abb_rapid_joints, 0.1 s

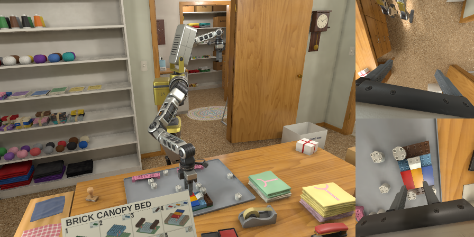R joints -40 42 65 75 -126 92 -74, 72 -682 86, 0 0 -100, 31 -95 0, 41. L joints -14 138 35 80 136 -106 19, 385 337 568, 0 0 -100, 0 100 0, 110. Torso joints 468. Base. Camera 48 -1600 795, -1 94 -35, 100 -1 -4
T_ROB_R: MoveAbsJ [-40.4,42.2,64.7,74.8,-126.5,91.6,-73.7], vmax, fine, tool0;
T_ROB_R: g_MoveTo 41.5;
T_ROB_L: MoveAbsJ [-14.4,138.4,34.8,80.2,135.7,-106.5,18.8], vmax, fine, tool0;
T_ROB_L: g_MoveTo 110.0;
Set_torso [468.1];
Set_base [0.0,0.0,0.0];

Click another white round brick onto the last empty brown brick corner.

T_ROB_R: MoveAbsJ [-39.3,36.5,62.1,87.6,-129.0,94.6,-66.4], vmax, fine, tool0;
T_ROB_R: g_MoveTo 44.5;
T_ROB_L: MoveAbsJ [-14.4,138.3,34.7,80.5,135.6,-106.2,18.9], vmax, fine, tool0;
Set_torso [469.6];
